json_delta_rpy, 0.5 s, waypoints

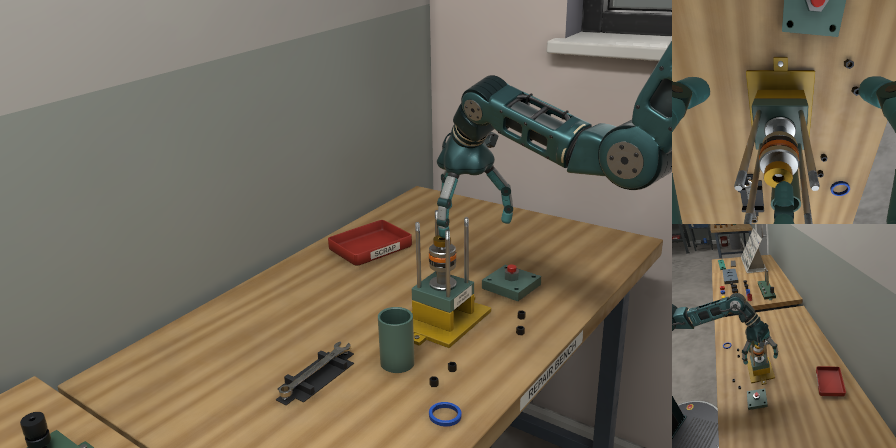R 516 154 190, 0 0 -100, -100 0 0, 126, tips 0 -71 153, 62 36 153, -62 36 153. Base. Camera -562 748 729, 87 -28 -41, -33 -94 -7

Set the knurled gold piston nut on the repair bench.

{"arm": {"position": {"x": -25.6, "y": 53.6, "z": -14.0}, "rotation": {"roll": 0.2, "pitch": 0.1, "yaw": 0.0}, "grip": 0.62, "thumb": {"thumb_x": 0.0, "thumb_y": 12.7, "thumb_z": -0.3}, "index": {"index_x": -18.2, "index_y": -10.7, "index_z": -0.3}, "middle": {"middle_x": 20.0, "middle_y": -11.2, "middle_z": -0.3}}, "base": {"forward": 0.1, "left": 0.0, "turn_left": 0.0}}
